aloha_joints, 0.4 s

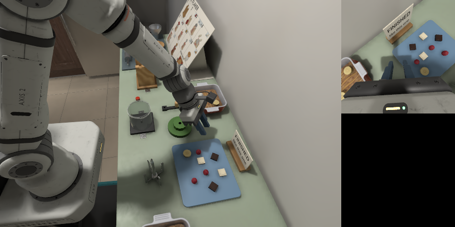R joints -22 24 121 -59 27 -75, 565 113 78, 44 -24 -86, -50 -86 -2, 27. Torso joints 483. Camera 416 -259 626, 5 63 -77, 100 -8 -1
[-0.390, 0.417, 2.117, -1.036, 0.473, -1.309, 0.25, 0.483]

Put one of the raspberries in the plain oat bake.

[-0.321, 0.403, 2.204, -1.090, 0.499, -1.129, 0.25, 0.483]
